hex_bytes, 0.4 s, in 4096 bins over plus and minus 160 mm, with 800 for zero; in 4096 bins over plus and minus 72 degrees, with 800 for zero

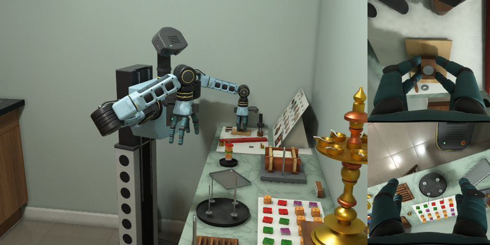R 3 481 1436, 0 100 0, 45 0 89, 112, tips 19 -66 131, 19 66 131, -19 66 131, -19 -66 131. L 340 736 2328, -1 100 0, -27 0 -96, 23, tips 19 19 130, 19 -20 131, -19 -20 130, -19 19 130. Base. Camera 776, 0 29 96, 100 0 0

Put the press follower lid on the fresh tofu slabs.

8008008008008008000008008008008008008008008008008008008008B696B45580080175DED2800800800800800800800800800800800800800800800
